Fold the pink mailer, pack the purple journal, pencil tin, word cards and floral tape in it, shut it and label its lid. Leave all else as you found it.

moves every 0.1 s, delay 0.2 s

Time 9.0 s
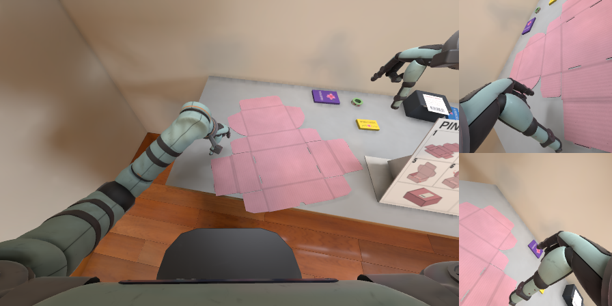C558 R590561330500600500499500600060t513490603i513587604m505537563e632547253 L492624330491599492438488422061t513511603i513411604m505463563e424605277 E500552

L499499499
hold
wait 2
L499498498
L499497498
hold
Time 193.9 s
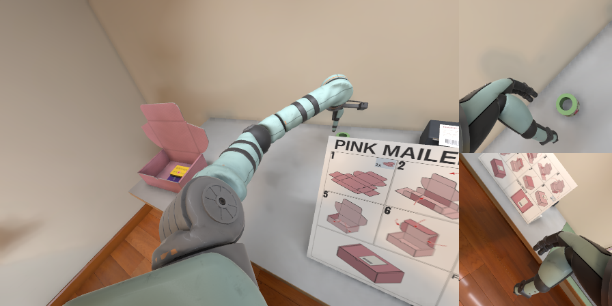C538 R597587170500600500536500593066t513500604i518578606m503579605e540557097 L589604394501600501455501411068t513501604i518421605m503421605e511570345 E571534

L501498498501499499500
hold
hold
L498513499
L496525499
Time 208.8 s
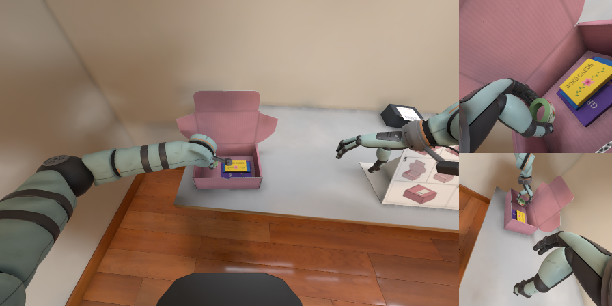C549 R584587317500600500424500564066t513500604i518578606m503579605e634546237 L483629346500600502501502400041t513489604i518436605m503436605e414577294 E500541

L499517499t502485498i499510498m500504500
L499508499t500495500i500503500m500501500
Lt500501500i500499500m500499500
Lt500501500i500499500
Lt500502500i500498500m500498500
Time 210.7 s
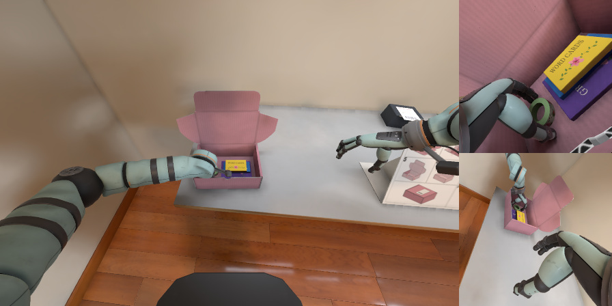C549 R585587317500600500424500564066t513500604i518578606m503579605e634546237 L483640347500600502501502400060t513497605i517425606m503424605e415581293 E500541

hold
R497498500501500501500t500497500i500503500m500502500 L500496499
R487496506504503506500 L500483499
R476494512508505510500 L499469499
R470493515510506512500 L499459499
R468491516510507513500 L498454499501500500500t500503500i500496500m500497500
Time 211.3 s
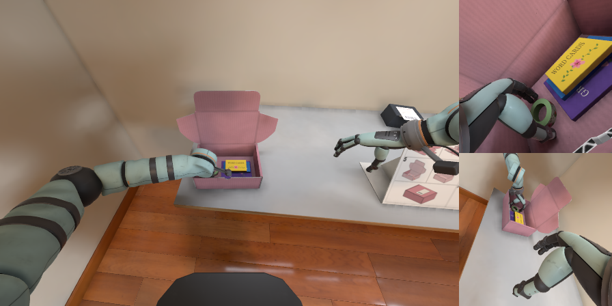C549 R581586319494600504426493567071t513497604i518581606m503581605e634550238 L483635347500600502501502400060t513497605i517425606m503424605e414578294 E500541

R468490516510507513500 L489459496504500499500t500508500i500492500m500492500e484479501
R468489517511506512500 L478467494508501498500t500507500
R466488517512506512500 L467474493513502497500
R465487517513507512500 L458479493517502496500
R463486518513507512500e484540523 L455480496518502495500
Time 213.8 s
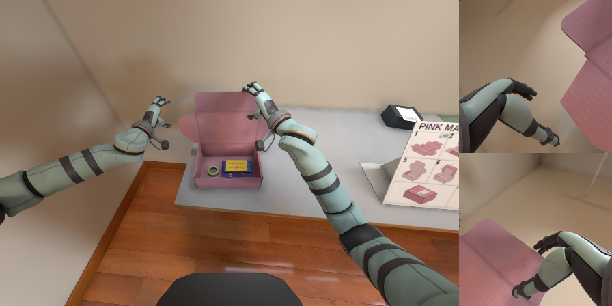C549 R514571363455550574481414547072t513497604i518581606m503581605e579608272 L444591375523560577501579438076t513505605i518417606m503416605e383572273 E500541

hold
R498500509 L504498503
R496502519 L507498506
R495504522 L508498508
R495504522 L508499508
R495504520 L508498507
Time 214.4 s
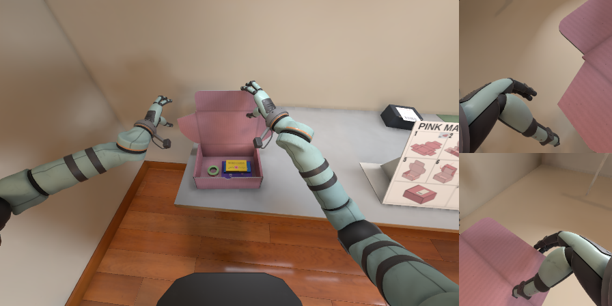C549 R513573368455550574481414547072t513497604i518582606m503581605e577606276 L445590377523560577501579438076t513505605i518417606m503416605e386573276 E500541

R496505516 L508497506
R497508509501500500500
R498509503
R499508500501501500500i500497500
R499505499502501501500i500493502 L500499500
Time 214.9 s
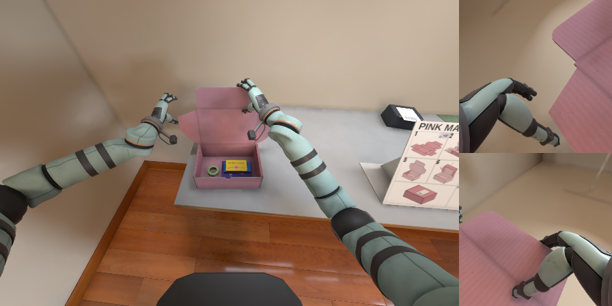C549 R510576377455549575481413546074t513497604i517586605m503581605e574604279 L448590380523560577501579438076t513505605i518417606m503416605e388574278 E500541

R499504496507501504500t499503501i501502499
R498504492513501506500t500508501i501500500m500498500
R497504489517501507500t500514501i500496501m500496500
R497503487518501508500t500509501i500495502m500498500
R498503486517501507500
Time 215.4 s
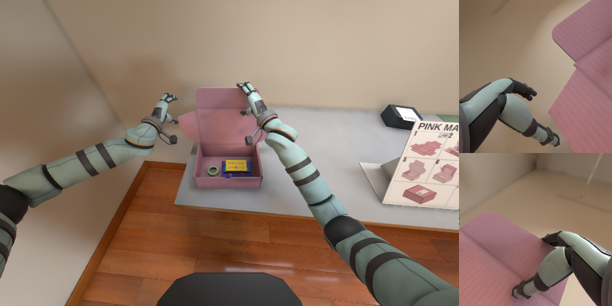C549 R510577375453535581488407534076t513498605i518593601m503580605e567611273 L448590381523560577501579438076t513505605i518417606m503416605e388574278 E500541

R499504485515501505500t500506500i500494502m500499500
R499506484514500504500t500504500i500495502 L501499500
R499509482514500504500t500501500i500496502m500499500
R500514479512501503500t500498500i500497502
R501519476510501501500t500497500i500496502m500498501
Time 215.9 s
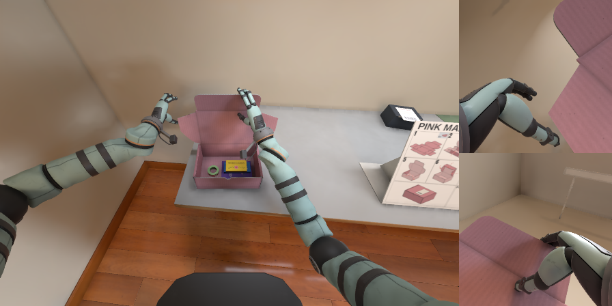C549 R508578367451507587498400507070t513505605i517594601m503581605e559617264 L448590381523560577501579438076t513505605i518417606m503416605e389574279 E500541

R502523477t500490500i500484506m501500501
R502524479500500498500
R503524479493500495500t500494499i500481505
R505523478488500493500i500484503
R505520481486500492500i500488502
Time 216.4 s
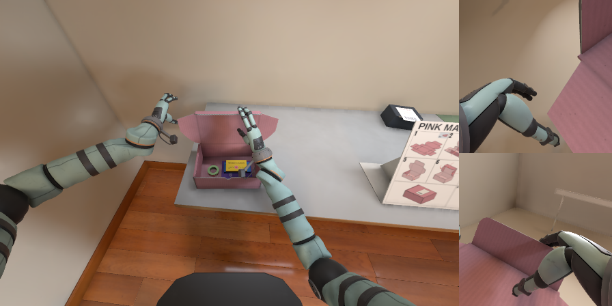C549 R509588355452499588498400498077t513496605i518588604m504583605e561623250 L449591381523560577501579438076t513505605i518417606m503416605e389574278 E500541

R504517487484500491500
R504515493483501490500
R504513497483501490500i500494501
R504512501483500491500i500495501m499499500
R504510503484500492500i500497501
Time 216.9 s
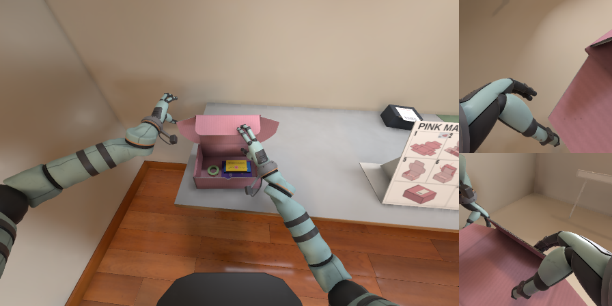C549 R511599348456532584482405526074t513495604i518580606m504584605e571624245 L448590381523560577501579438076t513505605i518417606m503416605e389574279 E500541

R502506503490501494500i499499500m499496500
R501499499i499501499m500495500
R503484489499500500500i500505499m500493500
R507470479i500506499
R514463477499500500500i500505499m499495501
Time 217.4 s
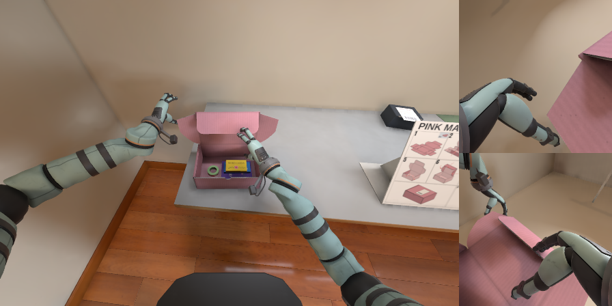C549 R512602348461551577473414543074t513495604i517577606m504586605e577622247 L448590381523560577501579438076t513505605i518417606m503416605e388574278 E500541

R521463480498500499500
R528465487498501500500
R532468495497503501500m500501500
R536477509496505502500m501503500
R538487522496507502500
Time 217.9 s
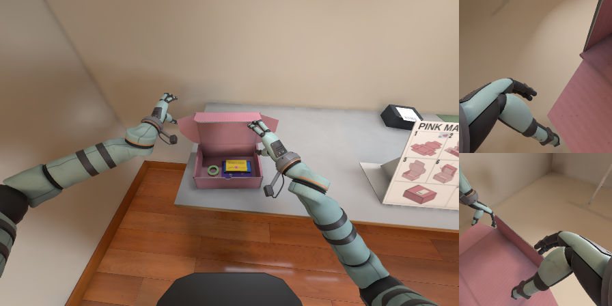C549 R523584339462554575473416547074t513495604i517583605m503580606e589617249 L448590381523560577501579438076t513505605i518417606m503416605e388574278 E500541

R537494531497507503500
R534499536497507503500
R530503539497507503500
R526506541497507503500
R520510542497507503500
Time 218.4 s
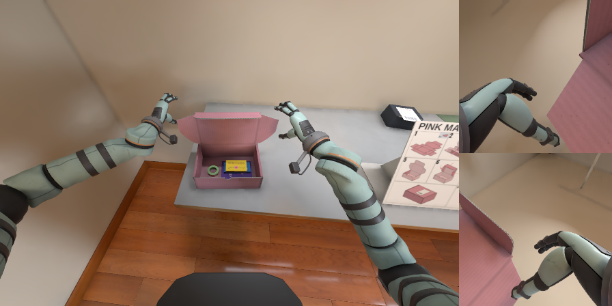C549 R542580354468558575483418555075t513495604i517583605m504583606e596610256 L448590381523560577501579438076t513505605i518417606m503416605e388574278 E500541

R513514544498507504500
R503518544498508504500
R495520539498508503500
R493513523
hold
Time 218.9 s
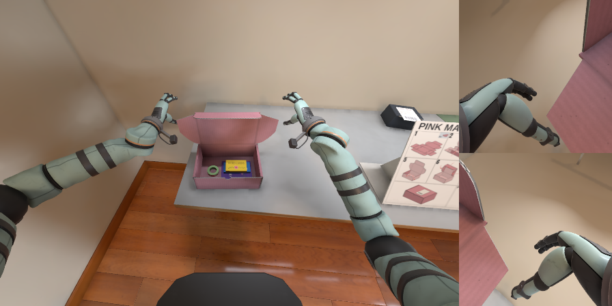C549 R550588378473559576497421561075t513495604i517583605m504583606e585609268 L448590380523560577501579438076t513505605i518417606m503416605e388574278 E500541

R499499499500501500500
hold
hold
hold
hold
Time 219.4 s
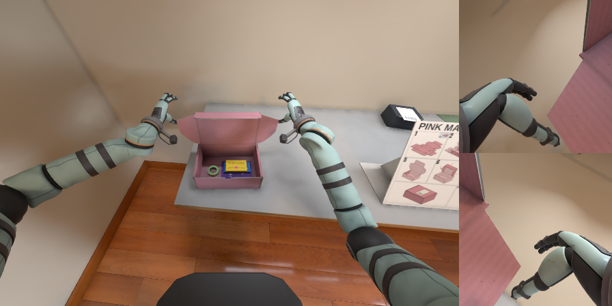C549 R549590382475560576499421562075t513495604i517583605m504583606e583609270 L448590380523560577501579438076t513505605i518417606m503416605e388574278 E500541

R499498498 L500498499
L499497498
hold
hold
hold
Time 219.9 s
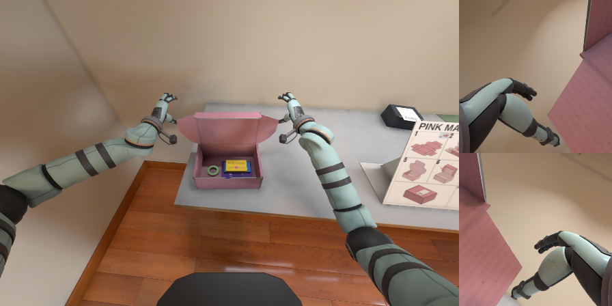C549 R548590382475560576499421562075t513495604i517583605m504583606e583609269 L448590380523560577501579438076t513505605i518417606m503416605e388574278 E500541

R494498496 L507499498
R489498493t500499500i500501500m500501500 L513498496500501500500t500501500i500499500
R489499490 L513498492
R491499486t500498500i500502500m500502500 L510498488t500502500i500498500m500498500e500500501
R493499481500499501500 L509499482500501499500i500499500e497500497
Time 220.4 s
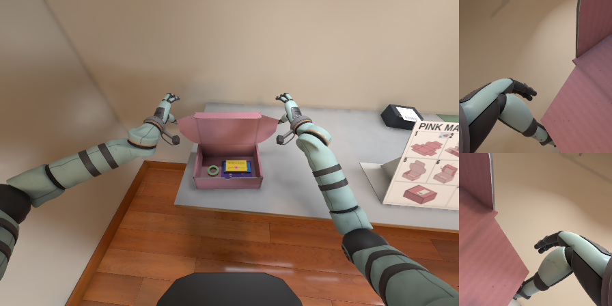C549 R545590379475560576499421562077t513495604i517584605m504584606e580611268 L452590379524560577501579438077t512505605i518416606m503416605e389575278 E500541

R492499477500497502500t503498500i500502500m500503500 L510499477500503498500t503503500i500498500m500497500
R489500474501494503500t506498500 L513500474501506498500t507502500
R485501474502491502500t508498500i500502500m500502500 L516501474502508498500t508503500i500498499m500497500
R483501477502490502500t508497500m500502500 L519501476502510498500t508502500
R482502481500490503500t507497500i500501500 L520502480501511498500t506504499i500496498m500497499
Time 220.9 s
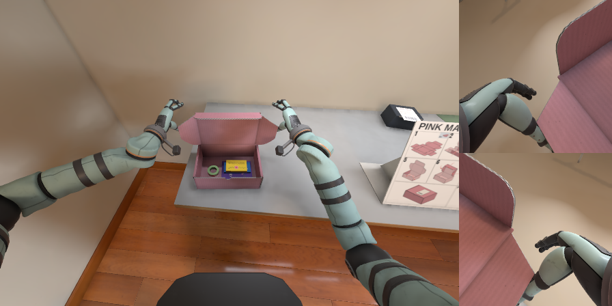C549 R539591367467558574495420560081t510491604i517587605m504587606e583615261 L458591367532558575497580440081t511509604i518415606m503413605e385576274 E500541

R483501489495492505500t505497499i500502499m500503499 L518501489496508495500e501498503
R485498497491495506500t504496499i500505498m500504499 L516498496491505494500t503504499i500494498m500497499
R484497501489496502500t504496498i500505498m500504498 L517497501489504498500t503505498i500493497m500497499
R481496502489496497500t504497498 L520497502489504503500t503504498
R477496502491494492500e501482526 L524496502490506508500t503503498
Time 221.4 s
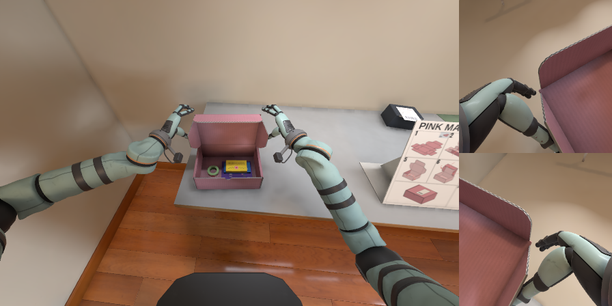C549 R529591362454563563492427568081t513486602i518591603m504591605e586612262 L468591362545563564493574433081t513514602i517411604m503409604e386573276 E500541

R476496501493493490500t505500500e502480527 L524496501492507510500t503501499
R486497499496496493500 L515496500495504507500t503499499
Rt504502501 Lt504499500
R499497498t505502501 Lt504499500
Rt503502500 L500498498t501499500
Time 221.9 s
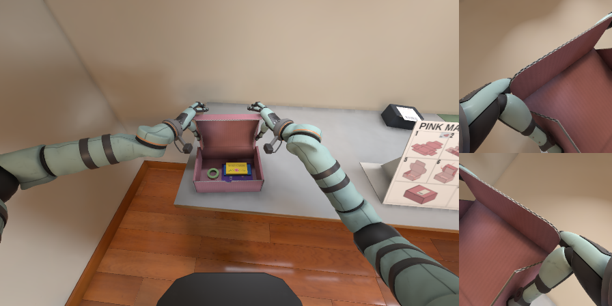C549 R521591363458574552478436574081t515484601i518592603m504593604e587606271 L476591362542575552479563426081t513518599i517411604m503408604e390561284 E500541

R500498499t502503500 Lt503498499
Rt501503501 Lt500497499
Lt501497500
Rt501502501 Lt505497500
Rt501502501 Lt504497501
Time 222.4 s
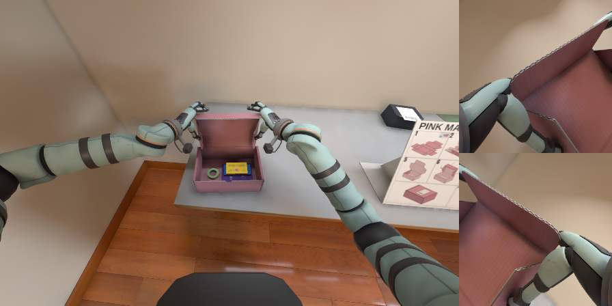C549 R521591363458574552478436574081t515486601i518592603m504593604e587606272 L476591363542575552479563426081t513516598i517411604m503408604e390561284 E500541

R501500494503499500500t499504502i500495502m500496502 L500500494504501500500t501500502i500501500m500504501
R501503485509496501500t499504502 L500503484511502499500t499495505
R501505478515495502500t499504502m500496501 L499506476516502499500t498502501i500502501m500501500
R501507476517496501500m499500500 L499507475518502499500t499496501i500504501m500501500e495539477
R501508478518498501500t500508502i500495501m500498500 L500508477519501499500t500489503i500510502m500504501e498539477
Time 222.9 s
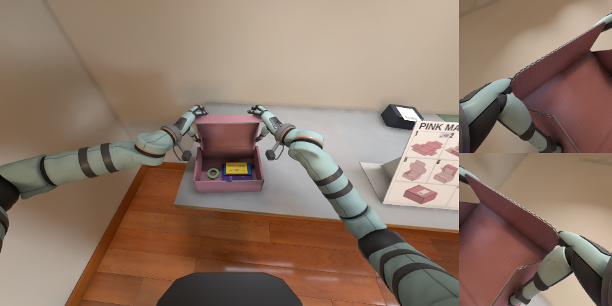C549 R521592358455567558475427564081t513488603i517588605m504589605e590609265 L476592357543567560477573436081t513515601i517415605m503411605e388570279 E500541

R500508480519499501500t501513503i500492502m500496501 L501510479519501499500t501484503i500513502m500506501
R500510481518500501500t501513503i500492502m500495501 L501511481518500500500t502486504
R500511482518500501500t501512503i500494502m500494501 L501512481519500500500t502485503i500512501m500506501
R502511483518500500500t501508502i500495501m500496500 L500513482518500501500t501493502i500508500
R505511486516499497500t501502500i500499500m500500499 L497513485517500502500t501498501i500504500m500502500
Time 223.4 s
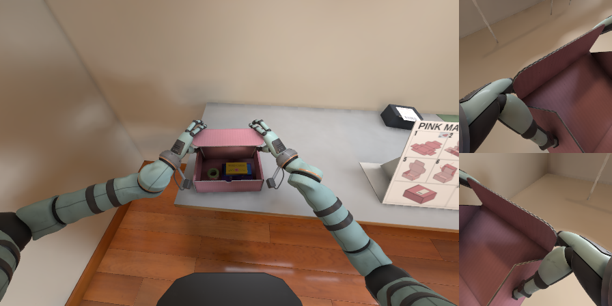C549 R521597348453544576475410536073t512497605i518583606m503584606e588618249 L476596347545542579477591465072t512504604i517422607m503417606e388590267 E500541

R507509489511499496500t501496499i500504499 L494511487513501504500t501498501i500504500
R508507490505499495500t501501500i500502500m500501500 L491508490507502506500t500502500i500501500m500498500
R507503490499498494500t501508501i500496501m500496500 L490504491499501507500t501497501i500506499m500504499e487487497
R505500491492499494500t501512501i500492501m500495500 L494500490490501506500t501499501i500505499
R503499490487499495500 L499498490485501504500t501500500i500503499m500503499
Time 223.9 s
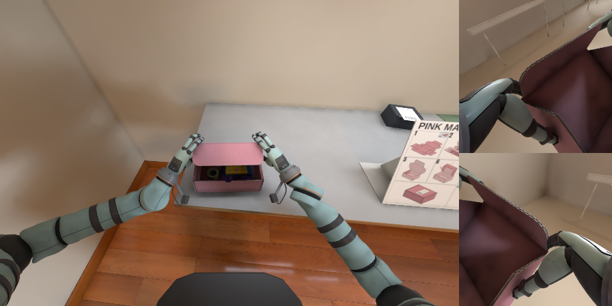C549 R525601341454536581467408522071t512499606i518583606m503583605e594617241 L472601341543533584468593480069t511503605i518425606m503419606e385592260 E500541

R501499489484499496500t501505500m500498500 L501498489483500504500t501500500i500502500m500502500
R500500489483500496500t501500500 L502499489483500504500t501500500i500501500
R499501489483501497500t501497499i500500499m500499500 L503500489483500502500t501501500i500496501m500498501
R498502490483502498500t501496499i500501499 L502501489482498501500t501502499i500490500m500495500
R498502490483502498500t501496499 L502502489482497501500i500489500m500494500
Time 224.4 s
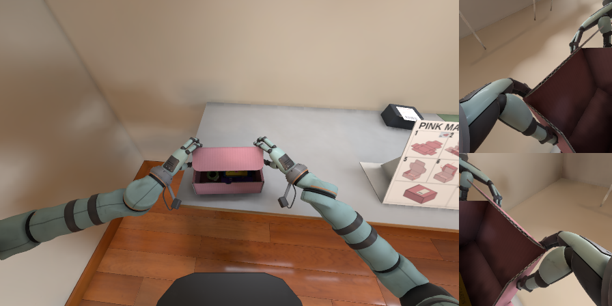C549 R526602336458561567460421547059t512506606i518578606m503578605e602612243 L472602335540560570462580453065t511503605i518428606m503423605e380581262 E500541

R498501491482502499500 L503502490482497501500t502502499e499478514
R499500492482502499500t501498500 L502501492481498500500
R499498494482501499500t501498500i500499500 L501498494481499500500
R500497496482500499500t500496500i500499500m500503500 L501496496482500500500t502500501
R500497497482500499500t500493499i501502500m500506500 L500496497482500499500
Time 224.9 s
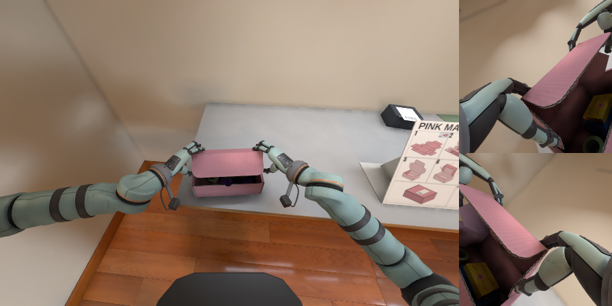C549 R525604331461581544461442572065t512502605i517581605m503578605e603609250 L473604330537580547464559428076t512505604i518417606m503417605e379570269 E500541

R500497497482500499500m500506500 L500496497481500499500t500499500
R500496498482500499500i501502501m500503500 L499496498481500500500
R500495499482500499500 L500495498482500500500
R500495499482499499500i500498501m500499500 L500494499482500500500
R500495500482499500500 L500494500481500500500e508469512
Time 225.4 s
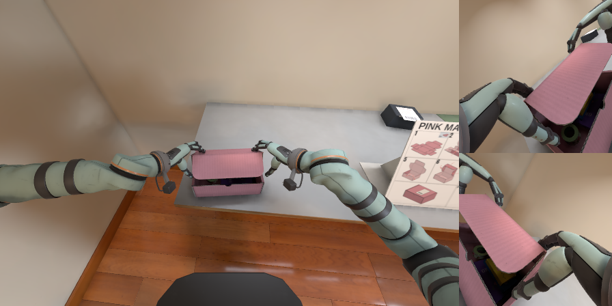C549 R525603329462591514461470587078t512495604i518586605m503585605e606599262 L473603328537591517464531412075t513504604i518417606m503417605e380556274 E500541

R500495500482500500500i500497500m500498500 L500494500481500500500
R500495500482500499500 L500494500482500499500
R500495500486500499500 L500495500486500499500
R500497499493500500500 L500497499492500500500
Rm500498500
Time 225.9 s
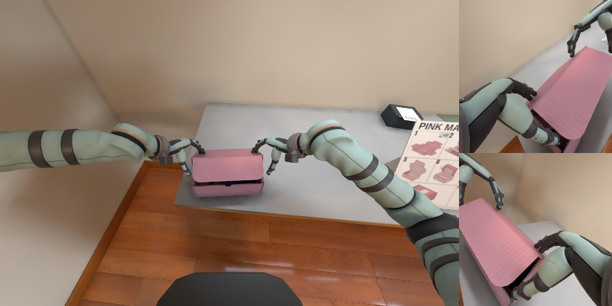C549 R525601329463592485460499592077t512495604i518584605m504584605e607588273 L473601328538591487464501407075t513505604i518417606m503417605e384542279 E500541

Rm500498501
Rm500497501
hold
R501498499 L500498499
R508489500 L500490497
R516480502500499499500m500496500 L500482495t500498500i500501500m500502500
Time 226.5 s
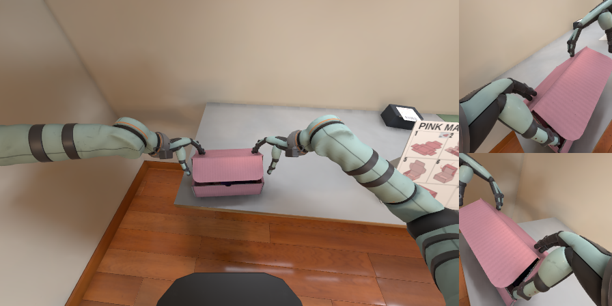C549 R525601329463591483460501592076t512495604i518583605m504584605e607588273 L473601327538591484464499407075t513505604i518417606m503417605e384542279 E500541

R513489510503495495500 L504486495498494502500t500496501m500501500
R505504520507491492500m499498500e489501511 L508496498496488505500t500491501i500504501m500503500
R501513526509488490500m500502500e482507513 L509501500496485506500
R499515528510488490500 L509502500495485506500
R499515527511488490500 L509502500495485506500t500505499i500500499m500501500
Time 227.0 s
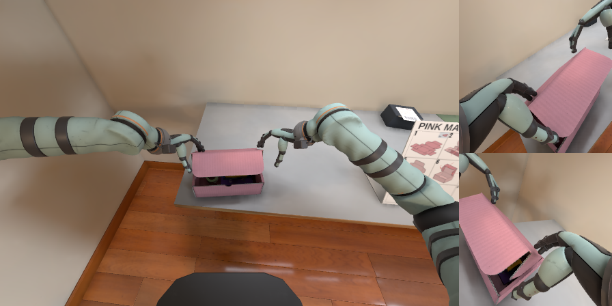C549 R530598336472595486451498587075t512495604i518583605m503581605e605585278 L475596327535592485476494403068t513499605i518419606m503418605e387538283 E500541

R499515526511488491500 L510501500496485506500t500502499i500496499
R499515526512488491500 L515500499497488505500t500499500i500498500m500502501
R500515526512488491500 L522500498499492504500t500493501i500501501m500503501
R500516526513488492500 L530500499501496502500
R500517525513489494500 L535499500502498501500t500496500e536498520
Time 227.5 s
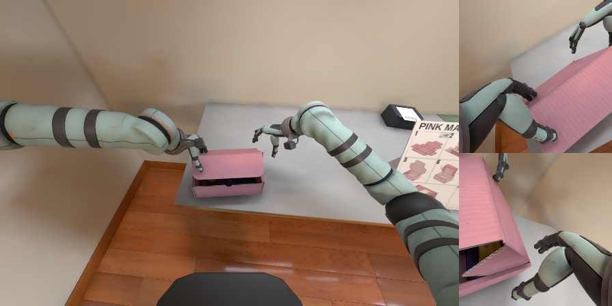C549 R530608351491600501431493572076t512495604i518583605m504583605e596587283 L481598327529595487502486401067t513497605i518418606m503418605e400536292 E500541

R497520518510492496500 L537498499503500500500i500501500
R494525509506495497500 L538498498504501500500
R492527501 L538498498504500500500
R492526496 L535499498503500499500
R495519492501500500500 L522499499502500499500
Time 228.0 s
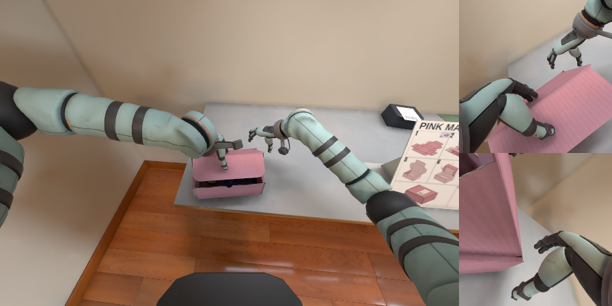C549 R529620361499599516420489559076t512495604i518583605m504583605e590592283 L500598327528596493505491401060t513492605i518421607m503420606e419535301 E500541

R497511488 L508499499
R499504490 Lt500498500i500502500m501504500
hold
Lt500497500i500502500m500504500
Li500502500m500504500
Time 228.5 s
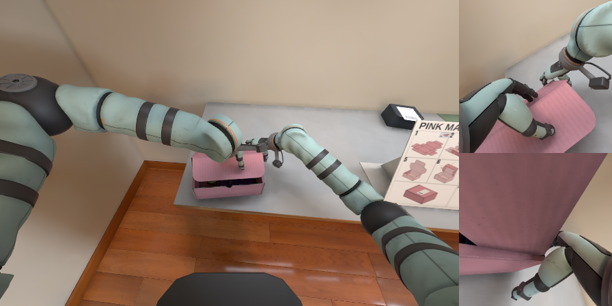C549 R527628358499598517420489559076t512495604i518583605m504583605e590596279 L508598328528596495505494400058t513492605i518422607m503421606e425536303 E500541

L499499498501500500500
R499498498 L500501497507499501500
R499498496 L501503496513497501500
L501506494516497501500
L501509493517499501500t500497499i500502499m500503499
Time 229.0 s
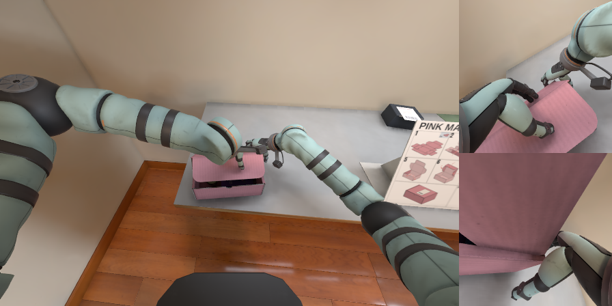C549 R527628358499598517420489559076t512495604i518583605m504583605e590596279 L508598327527596503507501400054t513490605i518424607m504423606e426536303 E500541

L501511494518500502500t500499499i500501499e511521504
L500511497518500502500e508531503
L500512502514500501500i500500499m500503500e502534501
L499512508509500500500e496531499
L498512513501500500500t500501501e492526497
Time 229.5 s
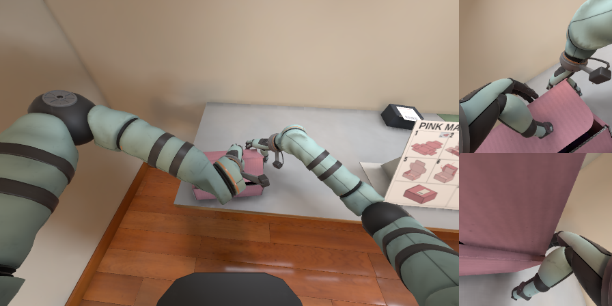C549 R527628357499599517420489559076t512495604i518584605m504583605e590596279 L509603327525591533507532406051t513489604i518426606m504426605e431548305 E500541

Ri500499501 L498513515496500500500i500499500e490521497
L498513508498500500500e494521496
L498512499503499500500m500499500e498522496
L499510495506499500500e501522496
L500510493506500500500e501522496
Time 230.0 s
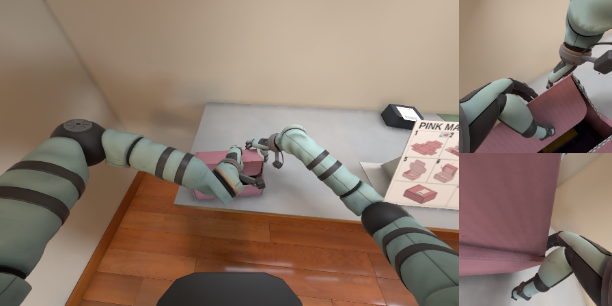C549 R527628358499599517420489559077t512495604i517585605m504583605e590596279 L508610332525590535507534406055t514494605i518425605m504428605e428560303 E500541

Ri501498501 L500509492504500500500e500521495
L500508492503500500500t499498499e500519495
Ri502498500 L500505494e500512497
R501499498i502498500 Li500499500
Ri502498500
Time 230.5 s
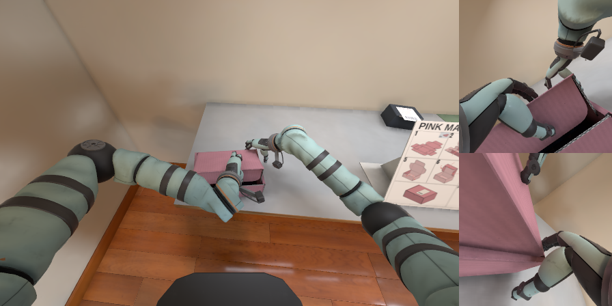C549 R527628358499599517420489559077t512495604i517586605m504583605e590597279 L509615328525587543508542410059t513494604i518424605m504422605e428570301 E500541

Ri501499499
Ri501499499 L499501499498500501500i500501500
Ri501499499 L499502498492500501500e497502498
Ri501500498 L499502496485499500500e494505497
L500502496482499501500e496500499
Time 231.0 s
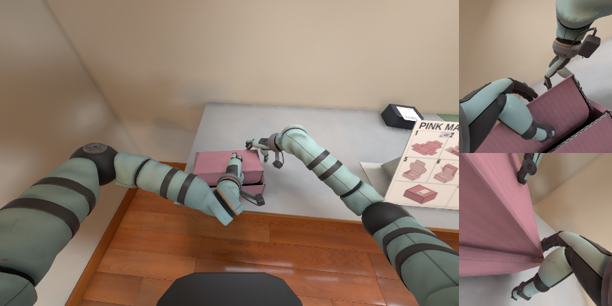C549 R527628358499598517420489559076t512495604i518584606m504583605e590596279 L509615328524589539507538408060t513495604i518424605m504422605e428571301 E500541

Ri500504496 L500502497481499503500
Ri500503498 L500503498481499503500
Ri499500501 L500505498481499501500
Ri499497502 L499507498481500499500
Ri499498502 L499508499481500499500
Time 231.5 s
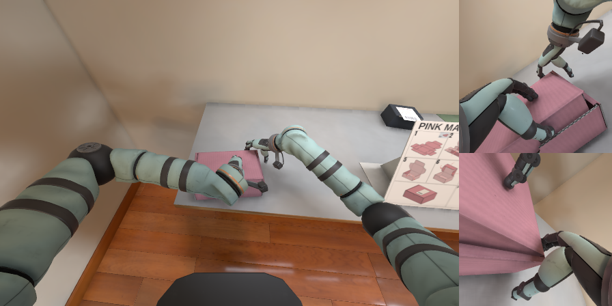C549 R527628357499598517420489559077t512495604i519586603m504583605e590597279 L509617326521597511508509401059t513494604i518425605m504421605e427569301 E500541

L499505499488500499500t500504500i500501500m499502500
Lt500505501i500499500m499499501
hold
Li500499500
Lt500501500
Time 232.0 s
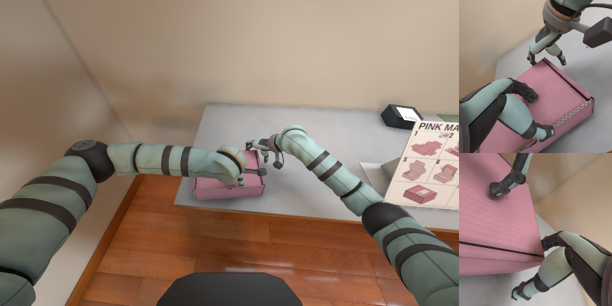C549 R527628357499598517420489559076t512495604i518584605m504583605e590597279 L509619325522597490508489401059t513496604i518425605m504424604e426568301 E500541

L499499500500500500500
hold
Lm499499501
hold
Lm499498501
hold
L499502499
L499504499
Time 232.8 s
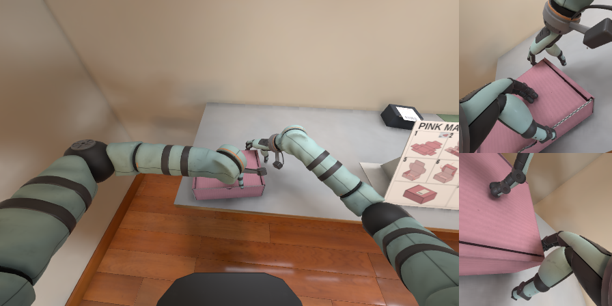C549 R527628357499598517420489559076t512495604i518584605m504583605e590597279 L509619325522597491508489401060t513497605i518424605m504425606e426568301 E500541

L499504498499499500500
Lm499497501
L499504499499500500500
Lm498498501
hold
R501496501 L499501498
